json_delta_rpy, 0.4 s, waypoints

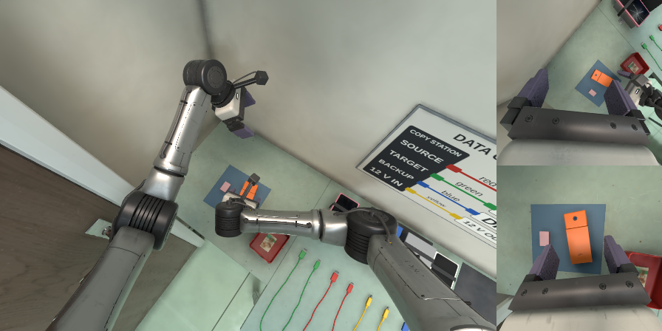R 438 -11 88, 51 -25 -82, -45 -89 -1, 76. L 610 -34 290, -7 -53 -85, -99 13 0, 94. Head -5 66. Camera 219 -5 847, 41 -3 -91, -8 -100 0

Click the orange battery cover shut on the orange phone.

{"right": {"position": {"x": -34.7, "y": -7.2, "z": 50.0}, "rotation": {"roll": -0.3, "pitch": 0.0, "yaw": -0.2}, "grip": 1.00}, "left": {"position": {"x": -0.3, "y": -0.3, "z": -0.2}}}
